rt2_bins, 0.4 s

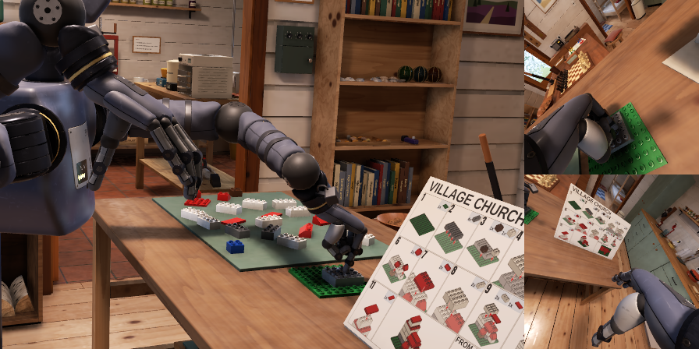R 331 -500 1109, 0 0 -100, 100 0 0, 96, tips 15 -12 123, 21 106 124, 4 106 125, -13 107 122, -28 104 102. L 644 43 844, 0 0 -100, -93 -38 0, 0, tips 21 -44 80, 17 -49 125, 6 -44 74, -10 -40 66, -23 -39 60. Base. Camera 486 -1348 1295, -1 98 -19, 100 2 5

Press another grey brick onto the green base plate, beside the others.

0 128 128 128 128 128 128 0 128 128 128 128 128 128 128 128 128 128 128 128 128 128 128 115 144 151 128 128 109 255 128 128 128 128 128 128 128 128 128 128 128 128 128 128 128 128 128 128
